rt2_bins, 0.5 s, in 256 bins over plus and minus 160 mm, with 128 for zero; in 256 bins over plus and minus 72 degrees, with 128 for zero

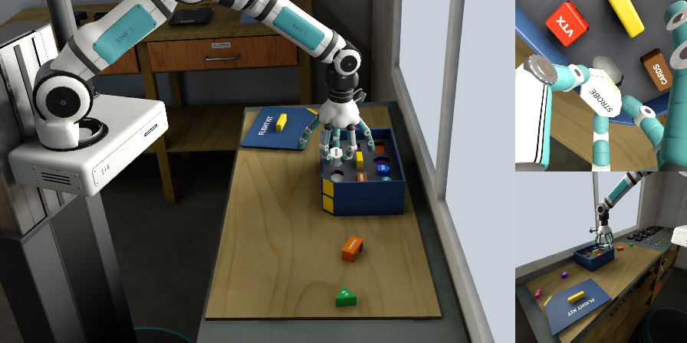R 541 377 944, -7 -1 -100, 31 -95 -1, 44, tips 0 -32 146, 89 -29 145, 17 24 147, -18 24 147, -90 -29 145. Base. Camera 927 -915 1708, -37 78 -52, 92 38 -8

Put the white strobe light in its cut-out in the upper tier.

0 131 125 107 128 128 128 207 128 128 128 128 128 128 128 128 128 128 128 128 128 128 128 128 128 128
